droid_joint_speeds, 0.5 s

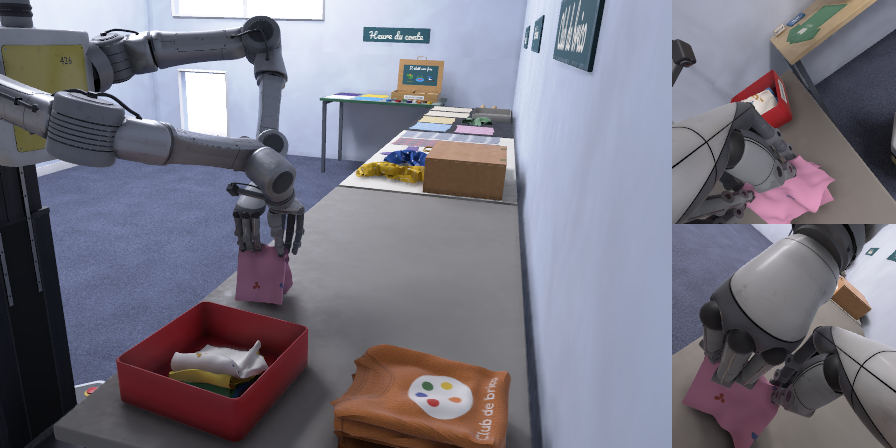R joints 77 25 -84 80 104 -43 -35, 635 98 128, 0 1 -100, -8 100 1, 0, tips 17 39 134, 27 52 135, 9 56 136, -12 51 132. L joints 93 49 -131 106 14 8 62, 553 84 128, 1 -1 -100, -9 100 -2, 0, tips 17 -42 134, 25 -55 136, 4 -53 135, -11 -51 132. Torso joints 782. Base. Camera 1107 -946 586, -30 90 -33, 95 33 3

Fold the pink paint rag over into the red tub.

[0.11, 0.10, 0.03, 0.09, 0.06, -0.05, 0.08, 1.00, 0.000, 0.000, 0.000, 0.000, 0.000, 0.000, 0.000, 0.000, 0.000, 0.000, 0.000, 0.000, 0.23, -0.01, -0.10, 0.03, 0.04, 0.11, 0.09, 1.00, 0.000, 0.000, 0.000, 0.000, 0.000, 0.000, 0.000, 0.000, 0.000, 0.000, 0.000, 0.000, -0.002, 0.000, 0.000, 0.000]
